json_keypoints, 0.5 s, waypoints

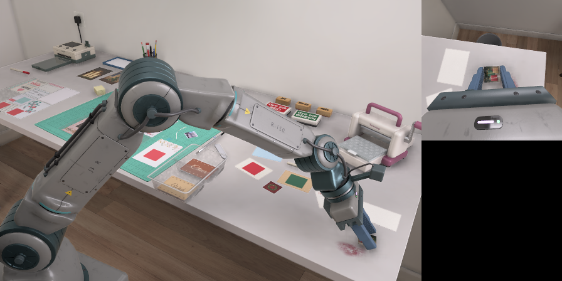R 400 -595 16, 7 -61 -79, -99 -11 0, 36. Camera -273 -547 602, 77 37 -52, 44 -90 1
{"arm": {"points": [392.1, -522.5, 110.9, 428.2, -592.0, 15.9, 372.7, -598.4, 15.9]}}

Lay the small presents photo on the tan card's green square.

{"arm": {"points": [394.3, -519.7, 130.2, 428.6, -588.6, 34.5, 376.1, -594.7, 34.6]}}
